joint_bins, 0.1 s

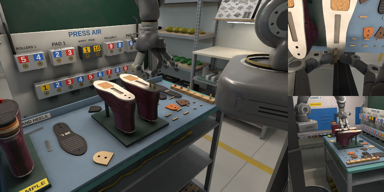R joints 0 15 -11 131 -5 39 86, 445 -67 237, 0 0 -100, -34 -94 0, 15, tips 0 -20 158, 30 124 157, 0 18 160, -30 125 157. Torso joints 849. Base. Camera 108 547 479, 47 -78 -42, -86 -51 -2

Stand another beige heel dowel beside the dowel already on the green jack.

128 128 128 128 128 127 128 9 128 128 128 128 128 128 128 127 128 128 128 128 128 128 128 128
